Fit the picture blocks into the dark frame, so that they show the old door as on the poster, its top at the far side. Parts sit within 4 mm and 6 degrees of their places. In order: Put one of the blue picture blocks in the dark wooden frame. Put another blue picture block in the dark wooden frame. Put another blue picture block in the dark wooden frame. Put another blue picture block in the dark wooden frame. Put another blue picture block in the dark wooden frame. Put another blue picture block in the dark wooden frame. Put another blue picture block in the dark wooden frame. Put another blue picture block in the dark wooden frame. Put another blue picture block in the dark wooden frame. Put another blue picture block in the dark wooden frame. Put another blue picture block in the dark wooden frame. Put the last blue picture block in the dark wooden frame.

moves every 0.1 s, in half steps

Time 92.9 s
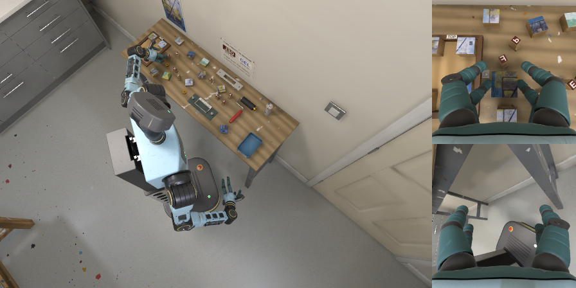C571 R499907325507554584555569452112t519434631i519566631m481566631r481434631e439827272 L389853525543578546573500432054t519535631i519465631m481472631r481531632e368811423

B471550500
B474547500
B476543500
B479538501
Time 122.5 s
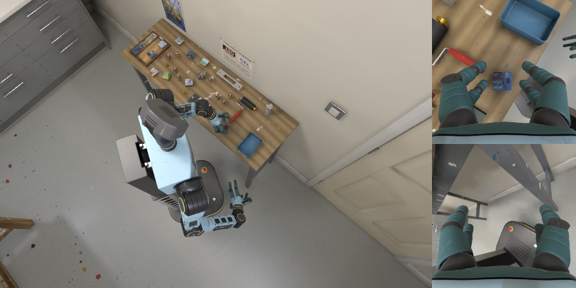C571 R512907318505554584555569453112t519434631i519566631m481566631r481434631e452827265 L493853400552585490479501402056t519536631i519464631m481463631r481537632e389821403

hold
hold
hold
hold
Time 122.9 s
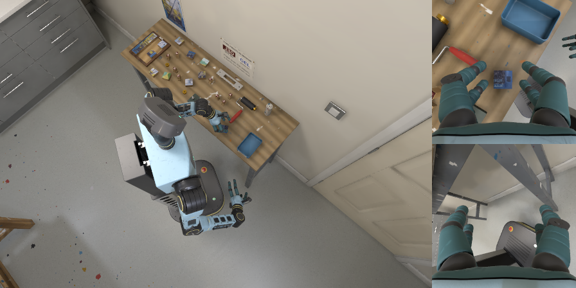C571 R511907318505554584555569453112t519434631i519566631m481566631r481434631e452827265 L493853401552585489479500402056t519536631i519464631m481463631r481537632e389822403

hold
hold
hold
hold
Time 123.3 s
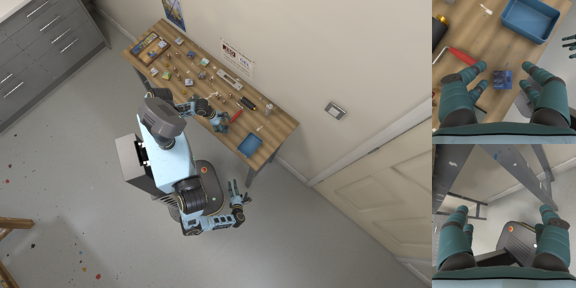C571 R511907318505554584555569453112t519434631i519566631m481566631r481434631e452827265 L493853401552585489479500402056t519536631i519464631m481463631r481537632e389822403

hold
hold
hold
L502522500
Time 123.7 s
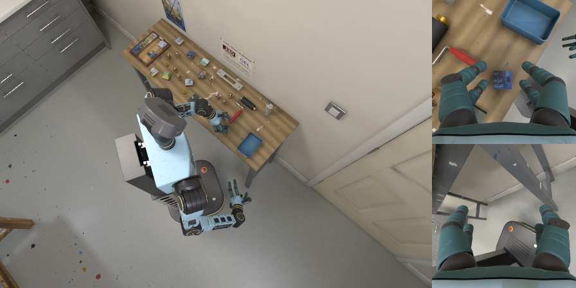C571 R511907318505554584555569453112t519434631i519566631m481566631r481434631e452827265 L493853401552585489479500402056t519536631i519464631m481463631r481537632e389822403

L506546503
L506566503
L506568503
L502556502
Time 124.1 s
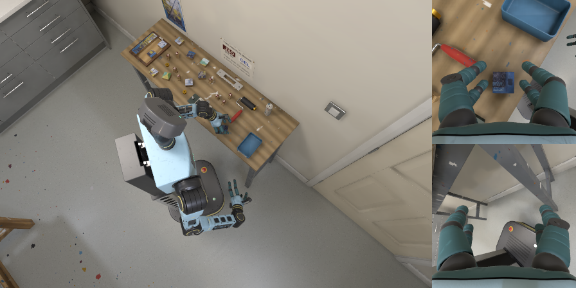C571 R511907318505554584555569453112t519434631i519566631m481566631r481434631e452827265 L494861401552585489479500402056t519536631i519464631m481463631r481537632e389822402

L500540500
L498522500
hold
hold
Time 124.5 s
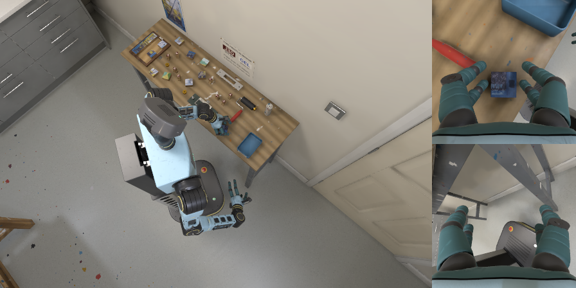C571 R511907318505554584555569453112t519434631i519566631m481566631r481434631e452827265 L494866401552585489479500402056t519536631i519464631m481463631r481537632e389822402

hold
hold
hold
hold
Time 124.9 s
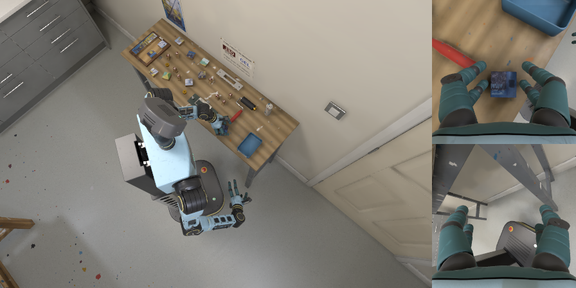C571 R511907318505554584555569453112t519434631i519566631m481566631r481434631e452827265 L494866401552585489479500402056t519536631i519464631m481463631r481537632e389822402

L498500502
hold
hold
hold
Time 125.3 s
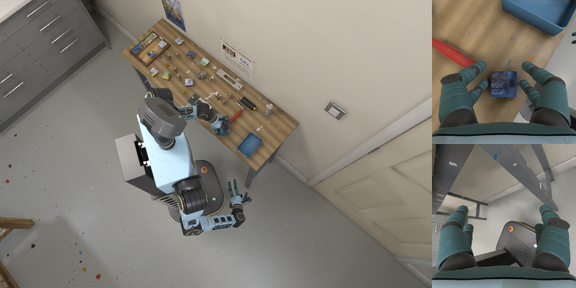C571 R511907318505554584555569453112t519434631i519566631m481566631r481434631e452827265 L494866401552585489479500402056t519536631i519464631m481463631r481537632e389821402

Lm500508500r500492500
Lm500508502r500491501
Lm500515498r500485498
Lm500515497r500485497
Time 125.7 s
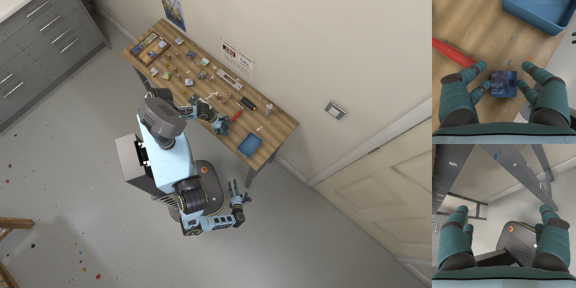C571 R511907318505554584555569453112t519434631i519566631m481566631r481434631e452827265 L494866401552585489479500402056t519536631i519464631m481469632r481530632e389821402

Lm500515497r500485497
Lm500515497r500485497
hold
hold
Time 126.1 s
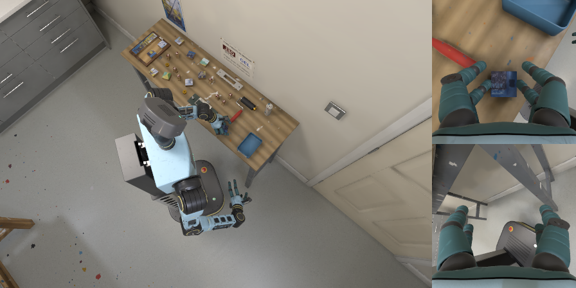C571 R511907318505554584555569453112t519434631i519566631m481566631r481434631e452827265 L494866401552585489479500402056t519536631i519464631m481470631r481529632e389821402

hold
L500474502
L501448504
L515428515500498500500
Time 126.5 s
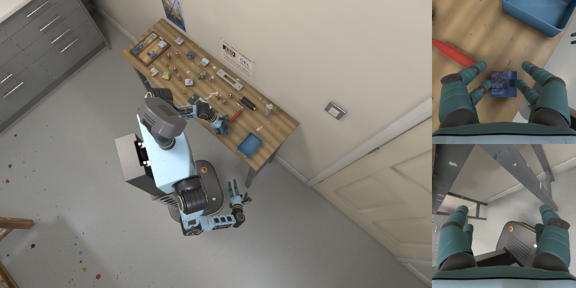C571 R511907318505554584555569453112t519434631i519566631m481566631r481434631e452827265 L494864402552585489479500402056t519536631i519464631m481470631r481529632e389822402

L531424528500496500500
L550428546500492500500
L561436565500490500500
L559446585500484500500
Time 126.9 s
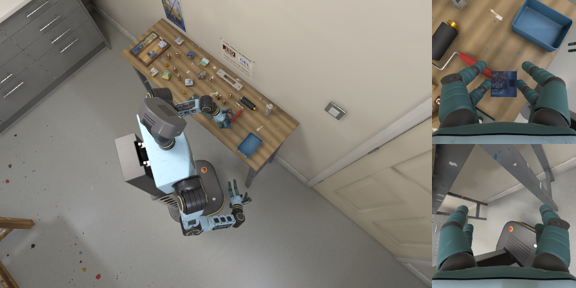C571 R511907318505554584555569453112t519434631i519566631m481566631r481434631e452827265 L500852408552585491483500401056t519536631i519464631m481470631r481529632e398825405

L546456600500478500500
L513470614500472500500
L479480622500468500500
L442490619500466500500e462486509
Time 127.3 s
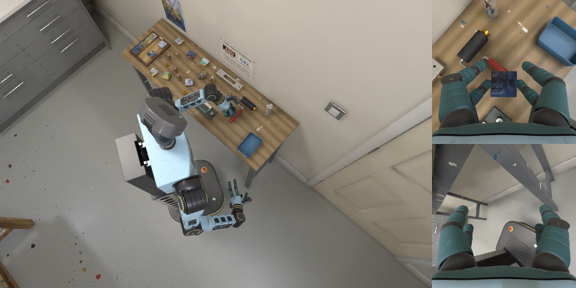C571 R511907318505554584555569453112t519434631i519566631m481566631r481434631e452827265 L504847425553585497496500400056t519536631i519464631m481470631r481529632e405827410

L417496612500464500500e440482497
L399498601502464500500
L387500592502466500500
L379500581502468500500
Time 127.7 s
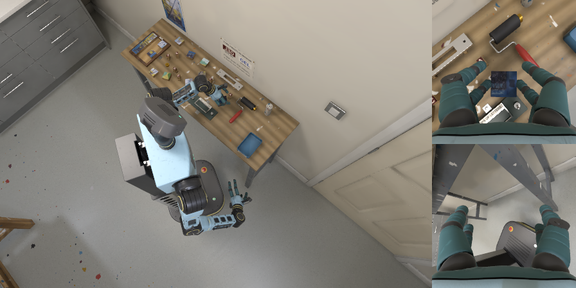C571 R511907318505554584555569453112t519434631i519566631m481566631r481434631e452827265 L491846442553585507514499401056t519536631i519464631m481470631r481529632e396824408

L372500573502470500500
L369500568502470500500
L366500564502472502500
L364500561502472502500
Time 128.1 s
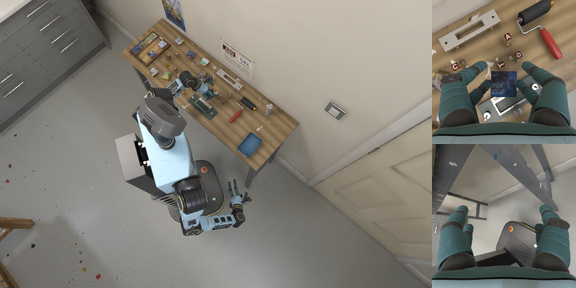C571 R511907318505554584555569453112t519434631i519566631m481566631r481434631e452827265 L471846453551584515530499405056t519536631i519464631m481470631r481529632e384819400

L362502559502472502500
L364502560502472502500
L364502560502472502500
L366500562502472502500
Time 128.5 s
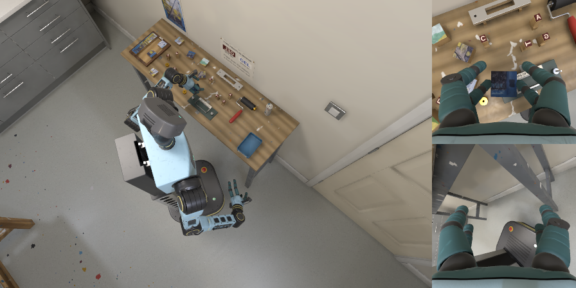C571 R511907318505554584555569453112t519434631i519566631m481566631r481434631e452827265 L450846463548585522543499410056t519536631i519464631m481470631r481529632e377813391

L368500564502472500500
L371500569502470500500
L376500574502470500500
L381502579502468502500
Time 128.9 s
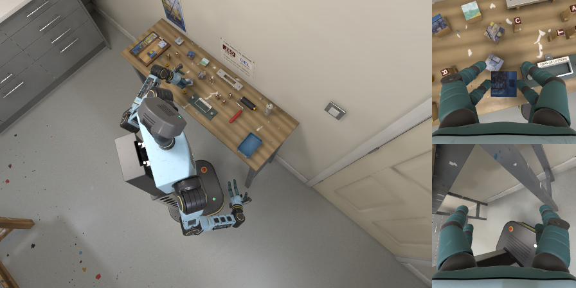C571 R511907318505554584555569453112t519434631i519566631m481566631r481434631e452827265 L430846473544585530557499418056t519536631i519464631m481470631r481529632e374810388

L388508582500468502500
L399518582500470502500
L412530577500472502500
L433546561502478502500
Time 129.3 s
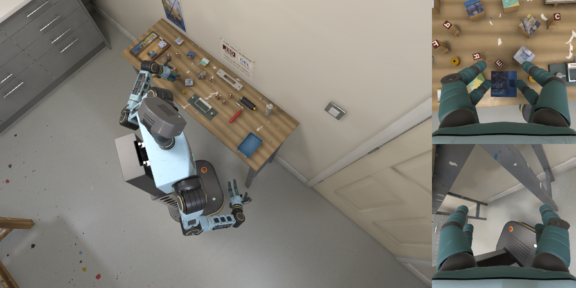C571 R511907318505554584555569453112t519434631i519566631m481566631r481434631e452827265 L413848486539585536569499428056t519536631i519464631m481470631r481529632e373809393

L455558542502484502500e507508518
L475548522
hold
L498512502
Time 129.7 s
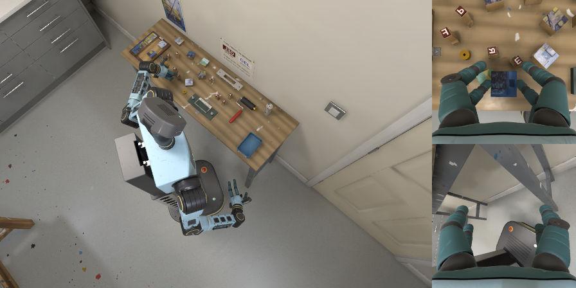C571 R511907318505554584555569453112t519434631i519566631m481566631r481434631e452827265 L407856492536585539574499432056t519536631i519464631m481470631r481529632e374810395

hold
hold
hold
hold
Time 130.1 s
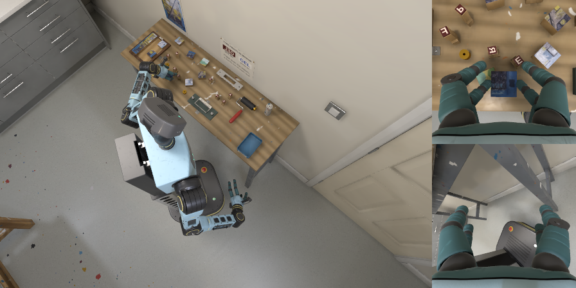C571 R511907318505554584555569453112t519434631i519566631m481566631r481434631e452827265 L407856492536585539574500433056t519536631i519464631m481470631r481529632e374811395

hold
hold
L502498498
hold
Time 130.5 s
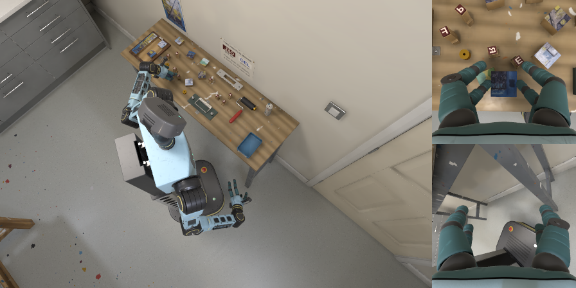C571 R511907318505554584555569453112t519434631i519566631m481566631r481434631e452827265 L407856492536585539574500433056t519536631i519464631m481470631r481529632e374811395

hold
hold
B500501500
B497506500
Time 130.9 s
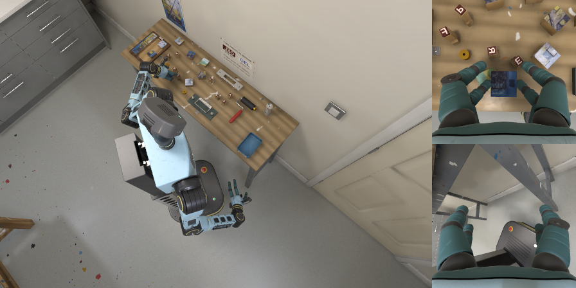C571 R511907318505554584555569453112t519434631i519566631m481566631r481434631e452827265 L407856492536585539574500433056t519536631i519464631m481470631r481529632e374811395

B491517500
B484530500
B479541500
B474550500
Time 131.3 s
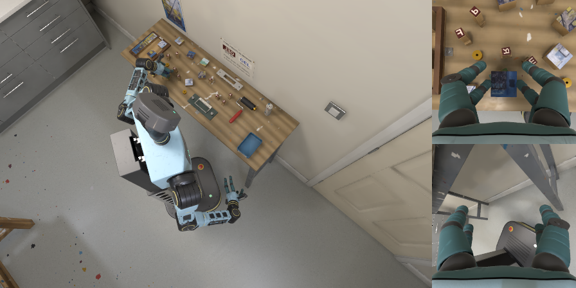C571 R503907326505554584555569453112t519434631i519566631m481566631r481434631e443827273 L399856499535585539574500433056t519536631i519464631m481470631r481529632e365811403

B471556500
B470559500
B470558500
B471555500
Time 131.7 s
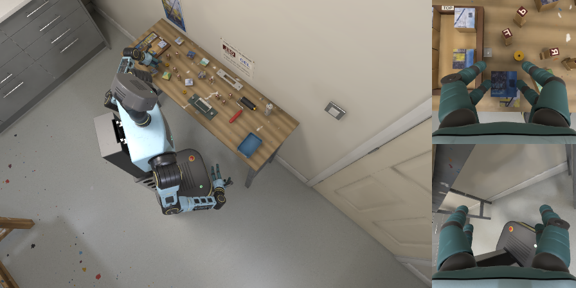C571 R483907345505554584555569453112t519434631i519566631m481566631r481434631e424827291 L379856518536585539574500433056t519536631i519464631m481470631r481529632e346811421

B474549500
B479541500
B485531500
B491519499
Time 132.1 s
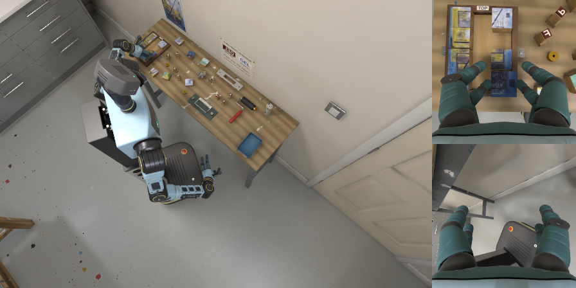C571 R468907358506554584555568452112t519434631i519566631m481566631r481434631e409827304 L364857531536585539574499433056t519536631i519464631m481470631r481529632e332811434

hold
hold
hold
hold
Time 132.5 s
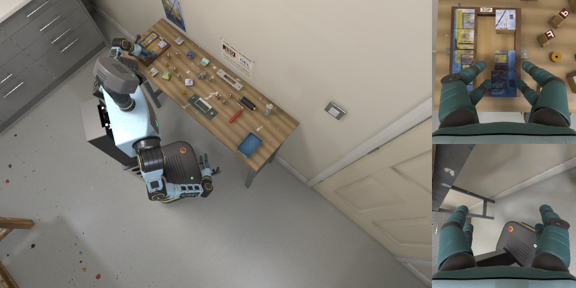C571 R468907359506554584555569453112t519434631i519566631m481566631r481434631e408827305 L364856532536585539574500432056t519536631i519464631m481470631r481529632e330811436

L497502504
hold
hold
hold
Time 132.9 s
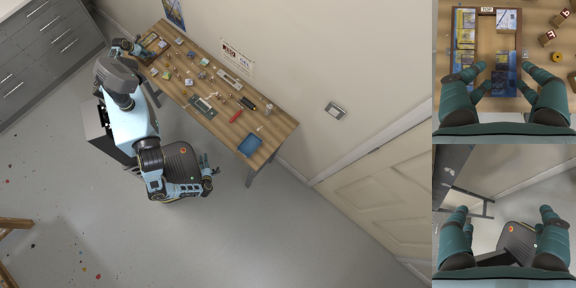C571 R467907359506554584555569452112t519434631i519566631m481566631r481434631e408827305 L364856533536585539574500432056t519536631i519464631m481470631r481529632e330811436

hold
L504496501
L507494503
L507498503
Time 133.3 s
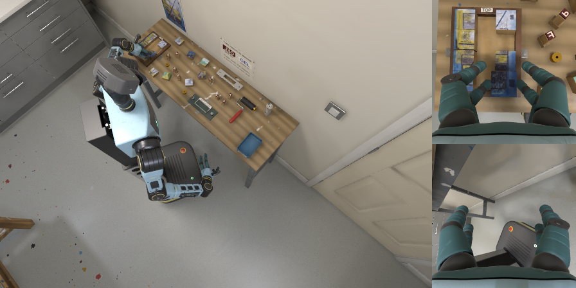C571 R467907359506554584555569453112t519434631i519566631m481566631r481434631e408827305 L364856533536585539574500433056t519536631i519464631m481470631r481529632e330811436

L506504501
L502508498
L502508498
hold
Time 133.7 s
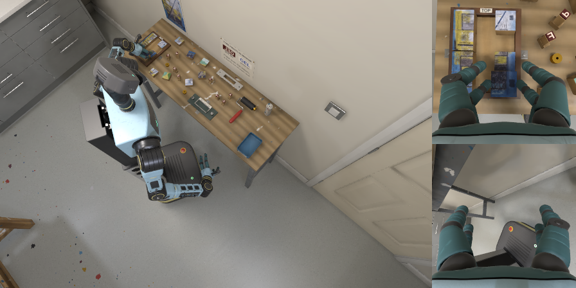C571 R467907359506554584555569453112t519434631i519566631m481566631r481434631e408827305 L365857533536585539574500432056t519536631i519464631m481470631r481529632e331811436

hold
hold
hold
hold
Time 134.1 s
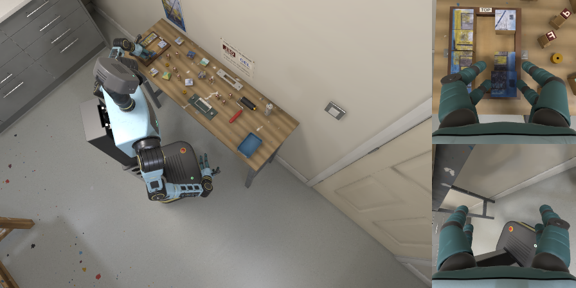C571 R467907359506554584555569452112t519434631i519566631m481566631r481434631e408827305 L365857533536585539574500432056t519536631i519464631m481470631r481529632e331811436

hold
hold
L496502497
L495504495502502500500
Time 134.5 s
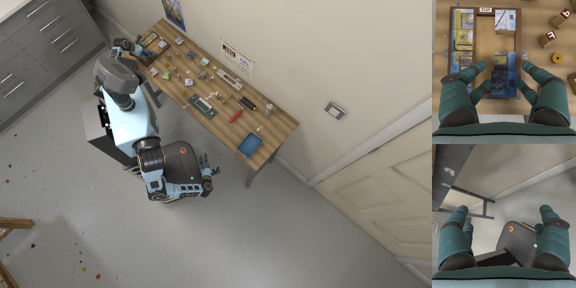C571 R467907359506554584555569453112t519434631i519566631m481566631r481434631e408827305 L365857533536585539574500432056t519536631i519464631m481470631r481529632e331811436

L495508495
L497510495
L501512496
L500514498
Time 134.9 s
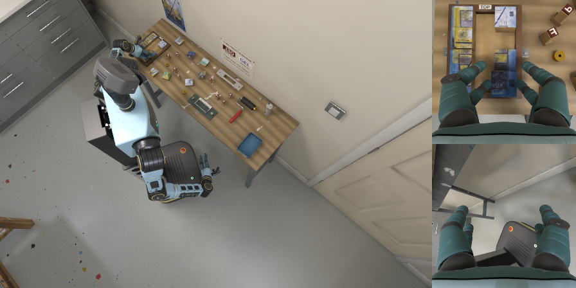C571 R467907359506554584555569453112t519434631i519566631m481566631r481434631e408827305 L364859532536585539573500432056t519536631i519464631m481470631r481529632e331811435

L502514500
L504512501
L504512501
L502514500
